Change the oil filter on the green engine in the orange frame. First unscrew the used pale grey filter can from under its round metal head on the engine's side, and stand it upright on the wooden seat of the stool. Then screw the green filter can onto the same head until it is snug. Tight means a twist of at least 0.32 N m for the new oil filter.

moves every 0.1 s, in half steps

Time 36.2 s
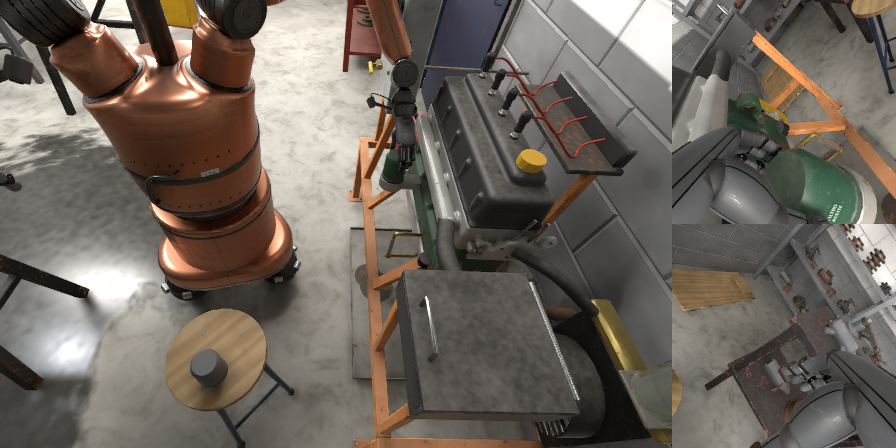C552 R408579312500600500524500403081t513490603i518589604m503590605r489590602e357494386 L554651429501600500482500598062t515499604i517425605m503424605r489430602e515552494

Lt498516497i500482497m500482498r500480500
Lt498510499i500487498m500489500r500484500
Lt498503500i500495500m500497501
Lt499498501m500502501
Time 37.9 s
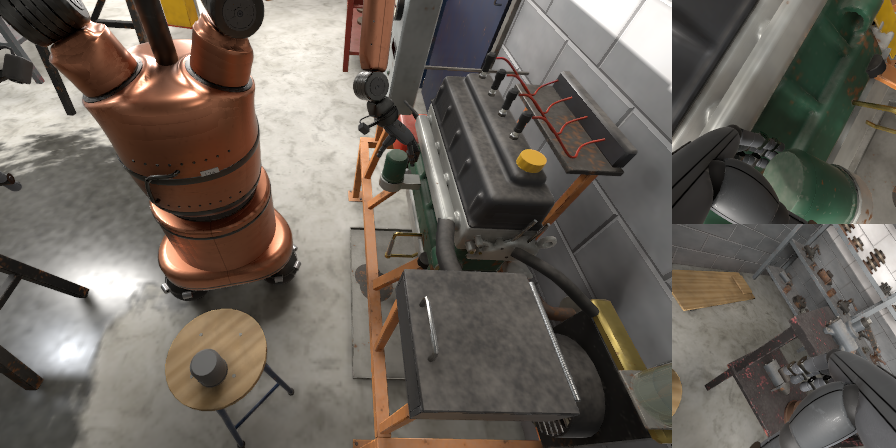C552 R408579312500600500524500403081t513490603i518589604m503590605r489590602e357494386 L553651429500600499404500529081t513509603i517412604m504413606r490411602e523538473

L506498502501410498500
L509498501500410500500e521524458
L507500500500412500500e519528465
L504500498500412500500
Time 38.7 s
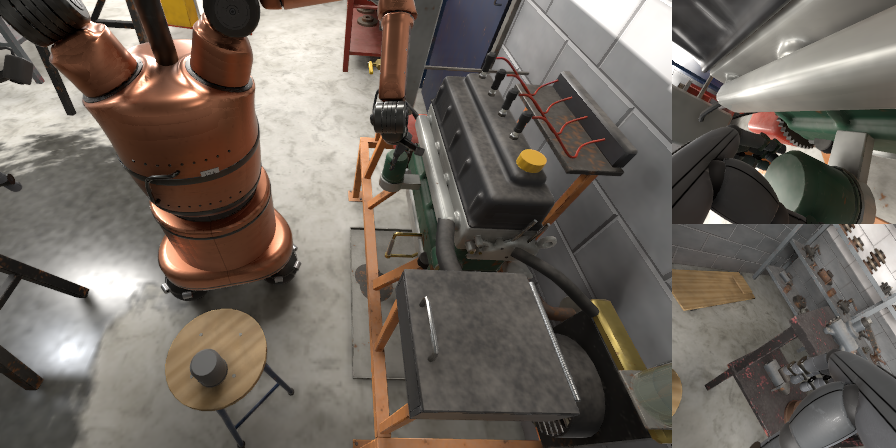C552 R408579312500600500524500403081t513490603i518589604m503590605r489590602e357494386 L555651429500600500452500412070t513501605i517418606m503418605r490417602e530550458

Lt500488500i501510499m500512500r500511500
L499500502500500500500t500498500i501500500m500501500r500507500
Lt500484499i500505501m500504500r500503500
Lt501467494i499514500m500509499
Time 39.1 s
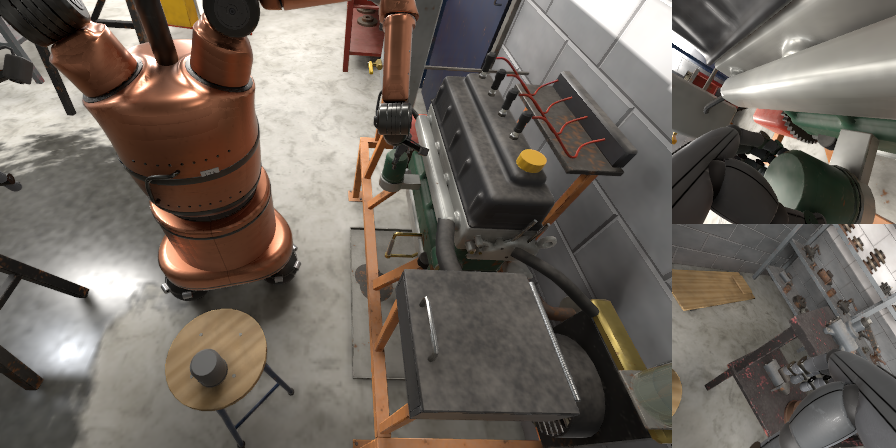C552 R408579312500600500524500403081t513490603i518589604m503590605r489590602e357494386 L555651429500600500455500410059t514495605i518424606m503424605r490428602e530550458

Lt503456487i499523498m500514498
Li499523498r500507499
Lt502458486i499525497m501517497
L501500503
Lr501507500
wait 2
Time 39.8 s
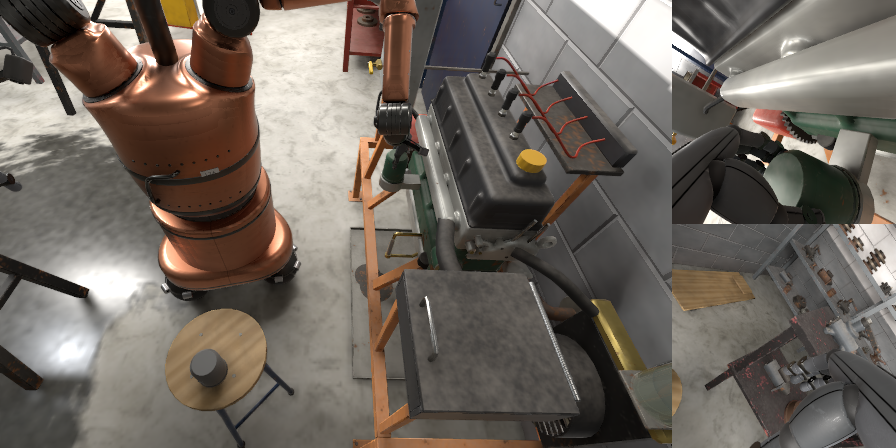C552 R408579312500600500524500403081t513490603i518589604m503590605r489590602e357494386 L555651429500600500455500411055t514492604i518425606m503424605r489429602e530550458

L499500502500516500500
L499500502500534500500
L501500503500554500500e492478519
L501500503500574500500t500457486m501515498
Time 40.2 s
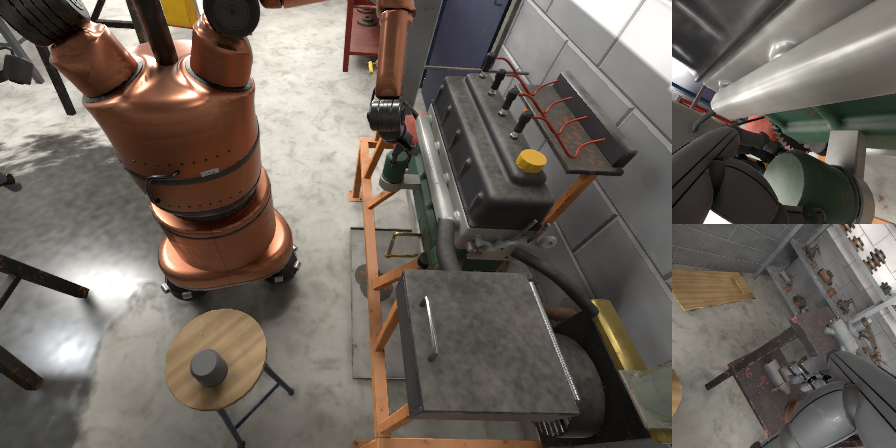C552 R408580312500600501524500403081t513490603i518589604m503590605r489590602e357494386 L555651429500600500435500424055t515493604i518426606m503425605r489430602e529547460

L501500503500590500500i499523497r501504499e486470536
L501500503500598500500
L501500503500604500500e478468548
L502500504500604500500t499456486r501503500
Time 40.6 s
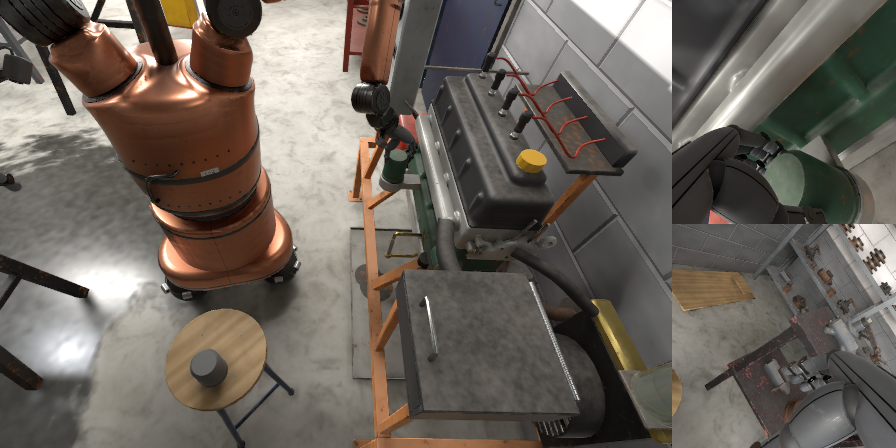C552 R408579312500600500524500403081t513490603i518589604m503590605r489590602e357494386 L554651428499600500401500486055t515493604i517426606m503425605r489430602e525541468

L502500504498604499500e474482557
L502500504498600499500
L503500502501590498500
L503500502501580498500t498456486r501505500
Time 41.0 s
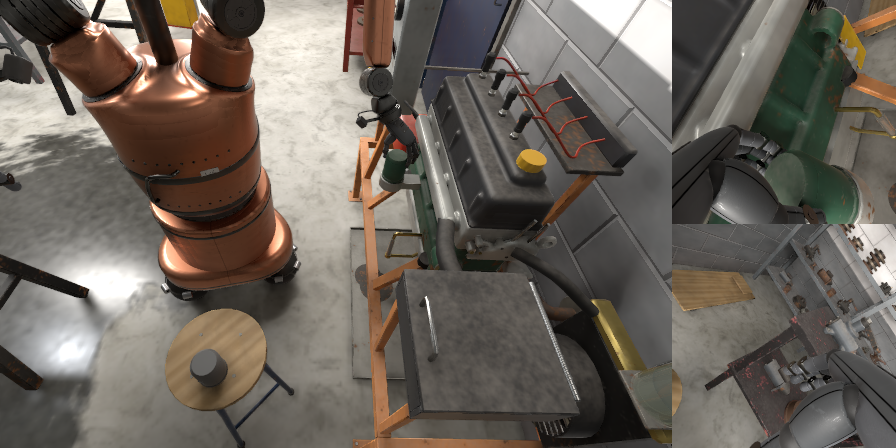C552 R408579312500600500524500403081t513490603i518589604m503590605r489590602e357494386 L554651429500600500417500556055t515493604i517426606m503425605r490430602e520538479

L503500502500570500500
L503500502500562500500
L503500502498558499500t497456486r501503500
L504500501498554499500
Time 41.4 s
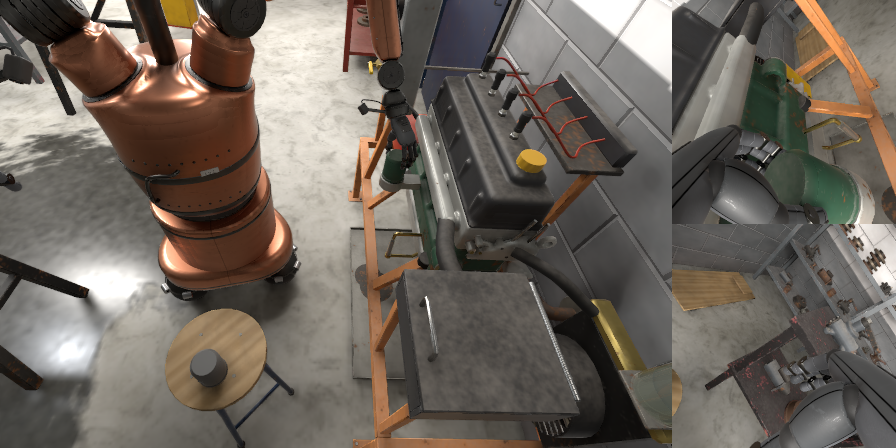C552 R408579312500600500524500403081t513490603i518589604m503590605r489590602e357494386 L554651429500600500448500585055t517493604i517426606m502425605r490430602e516545490

L503500499500548500500
L503500499500542500500t492456486r501501500e497536515
L501500498498532499500
L501500498498522499500
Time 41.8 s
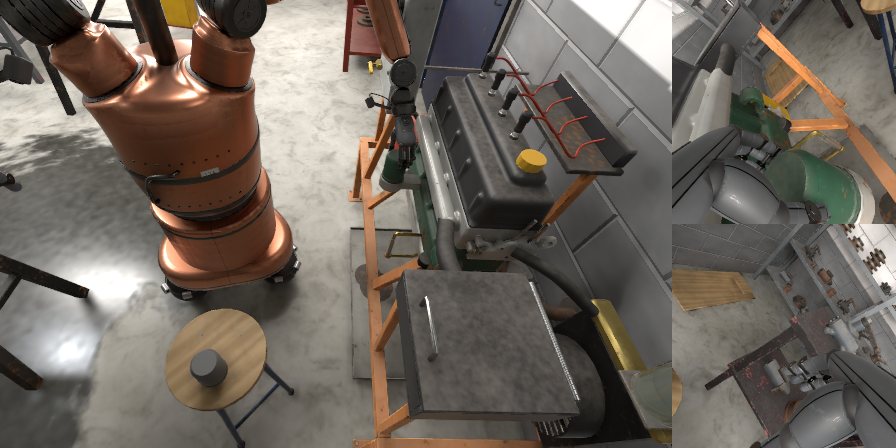C552 R408579312500600500524500403081t513490603i518589604m503590605r489590602e357494386 L554651429500600500478500598054t520492605i515425605m501425605r490430602e514551494

L501500498500518500500t488457486i502525498m504515498r501503499
L500500500500498500500t486457485
hold
Lt484457485i502526497
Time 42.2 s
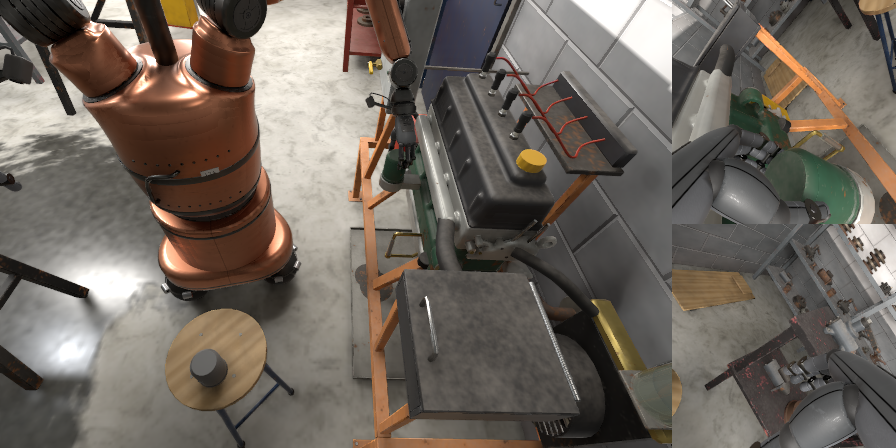C552 R408579312500600500524500403081t513490603i518589604m503590605r489590602e357494386 L554651430500600500477500597054t520492605i516424606m502425605r490430602e514551494

Lr501505500
hold
Lt488464490i501521499m502513498r501504500
Lt494486499i501508501m501505500r500501500
Lt500501500i500499500m500499500r500499500
Lt500503500i500497500m500497500r500497500
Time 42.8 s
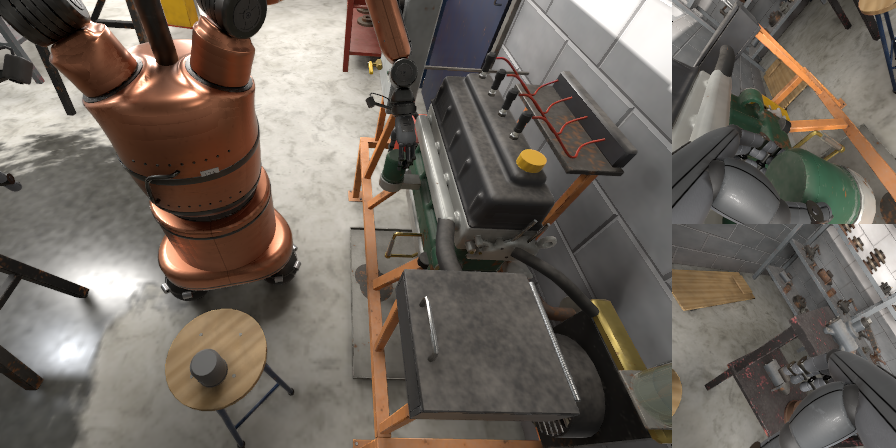C552 R408579312500600500524500403081t513490603i518589604m503590605r489590602e357494386 L554651430500600500478500598057t521493605i516423606m502424605r490430602e514551494

Lt499504499i500495500m500495500r500495500
Lt495518498i500486497m501484499r500485500
Lt492522496i501485495m501484498r500486500
Lt493513498i501492497m501492499
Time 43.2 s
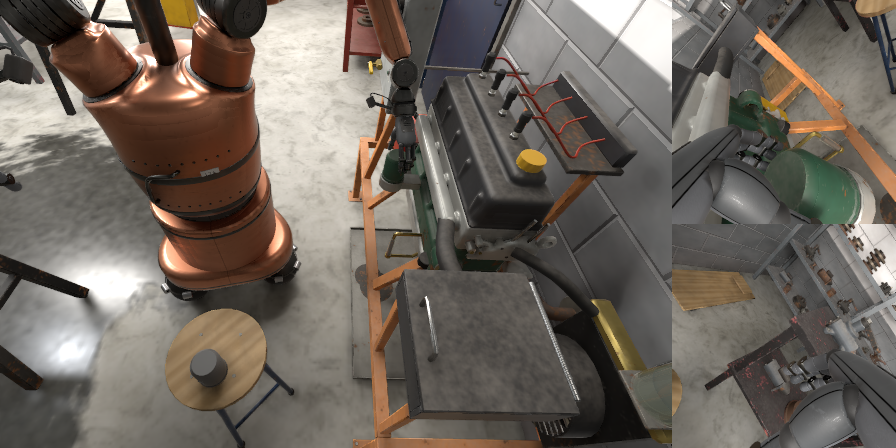C552 R408579312500600500524500403081t513490603i518589604m503590605r489590602e357494386 L554651429500600500480500598081t516512602i517409602m502408604r490415603e514552495

Lt496503499i501501501m501501500r500494499
Lt498497501m501503501
Lr500498500
hold
L500498500i500499499r500499500
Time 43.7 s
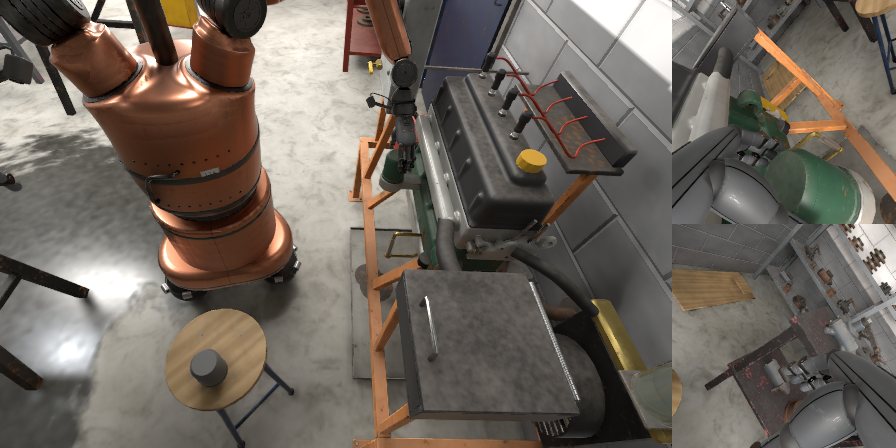C552 R408579312500600500524500403081t513490603i518589604m503590605r489590602e357494386 L554651429500600500480500598081t513511603i517411604m503411605r489411602e514552495

L500488500t500496501i500501500m500501500
L498474499t500501500i500498500m500499500r500499500
L489458495
L479446491m500497499r500498499
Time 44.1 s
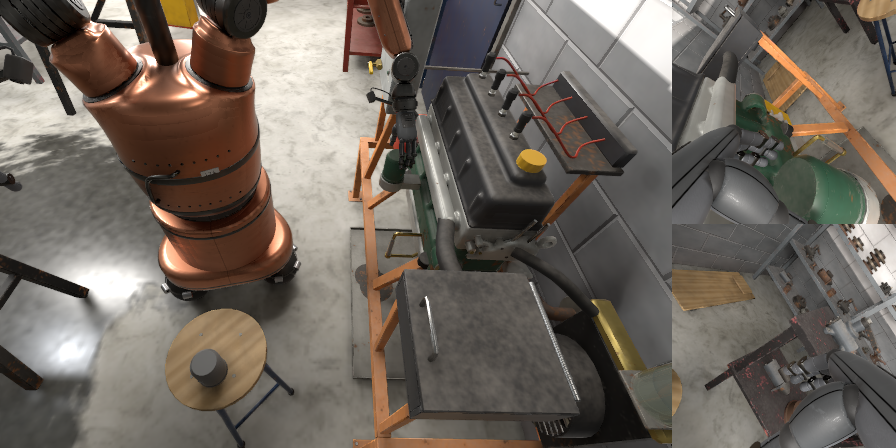C552 R408579312500600500524500403081t513490603i518589604m503590605r489590602e357494386 L553646429500600500480500598081t513511603i517410604m503410605r489409602e513547495

L460448481t500502499i500499499
L443458469t500502499i500498499m500498499r500498499
L440466467
L445470470t500502499m500499499r500499499
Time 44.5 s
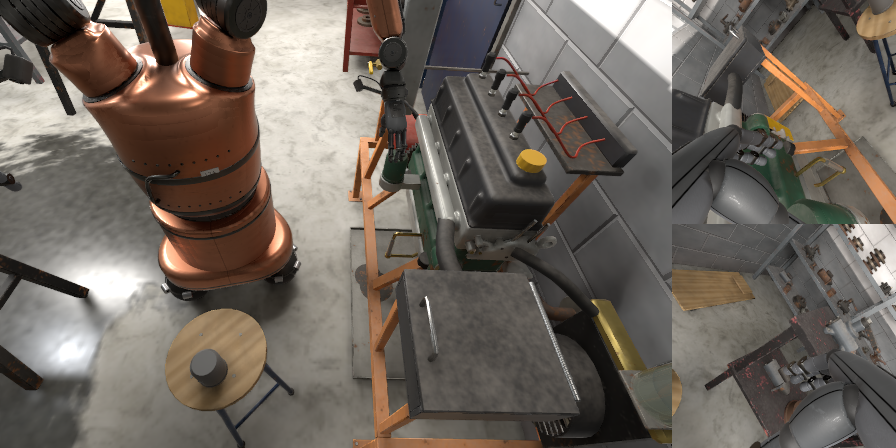C552 R408579312500600500524500403081t513490603i518589604m503590605r489590602e357494386 L542636423500600500480500598081t513513602i517408603m503408604r489407601e510534492

L457476478
L471482486
L486490493m500499500
hold
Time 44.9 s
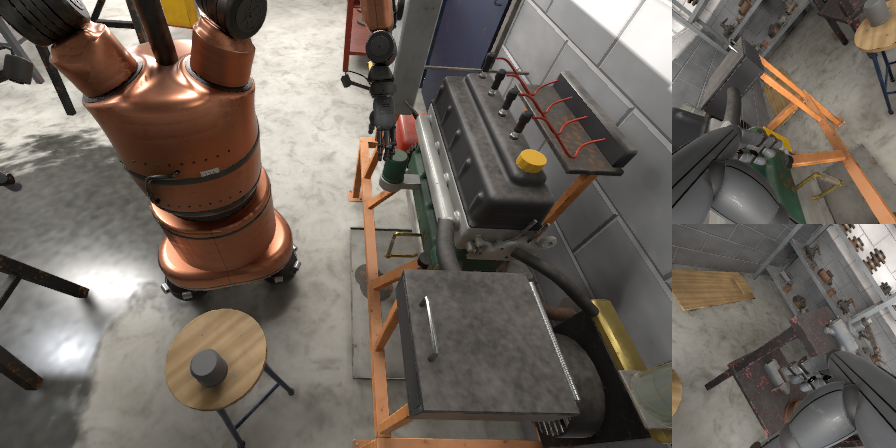C552 R408579312500600500524500403081t513490603i518589604m503590605r489590602e357494386 L535632420500600500480500598081t513514602i517408603m503407603r489407600e509528489

L500500500
hold
hold
hold
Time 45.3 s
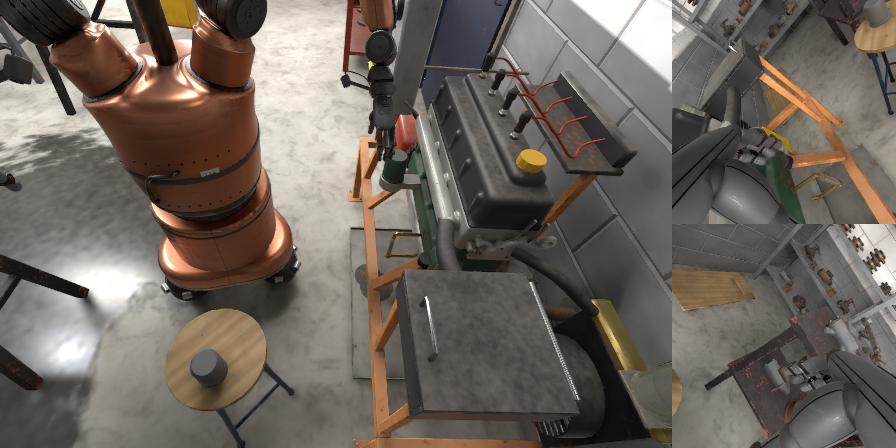C552 R408579312500600500524500403081t513490603i518589604m503590605r489590602e357494386 L535632420500600500480500598081t513514601i517408603m503406603r489407600e509528489

hold
hold
hold
hold
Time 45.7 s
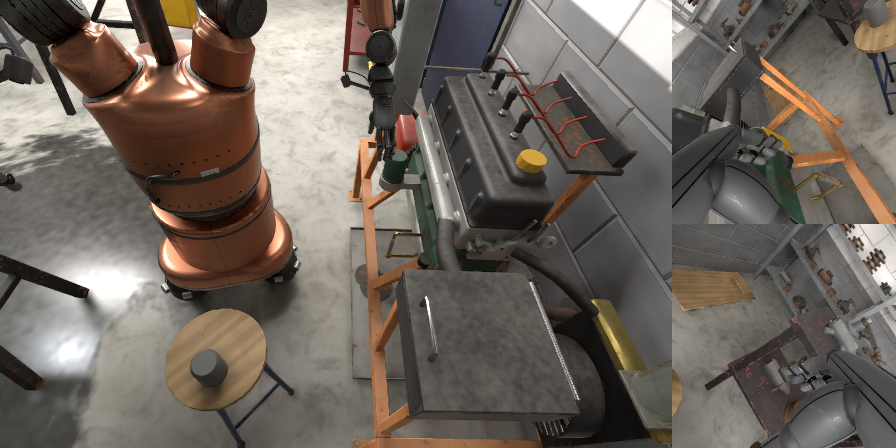C552 R408579312500600500524500403081t513490603i518589604m503590605r489590602e357494386 L535632420500600500480500598081t513514601i517408603m503406603r489407600e509528489

done
